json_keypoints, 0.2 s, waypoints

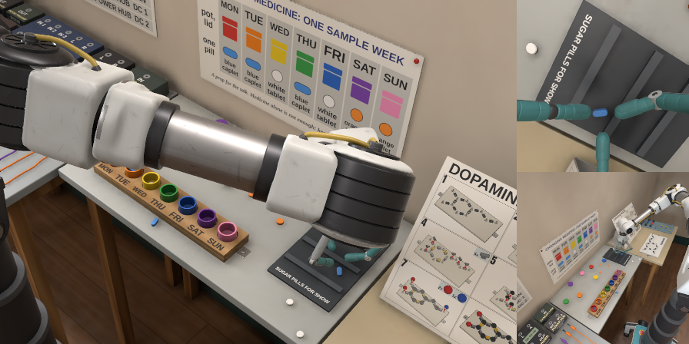R 414 -469 826, 0 0 -100, 98 -17 0, 30, tips 0 -21 168, 18 11 167, -18 10 167. Base. Camera -352 -718 1805, 64 36 -68, 51 -86 2
{"arm": {"points": [414.0, -469.6, 945.5, 389.2, -464.8, 825.6, 438.0, -473.3, 825.4], "thumb": [0.0, -21.2, 167.6], "index": [18.4, 10.7, 167.5], "middle": [-18.2, 10.4, 167.4]}, "base": [0.0, 0.0, 0.000]}

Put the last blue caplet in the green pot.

{"arm": {"points": [414.1, -480.5, 935.8, 389.8, -476.2, 815.8, 438.3, -484.9, 815.8], "thumb": [0.0, -21.4, 167.7], "index": [18.1, 10.6, 167.0], "middle": [-18.1, 10.4, 166.9]}, "base": [0.0, -0.7, 0.000]}
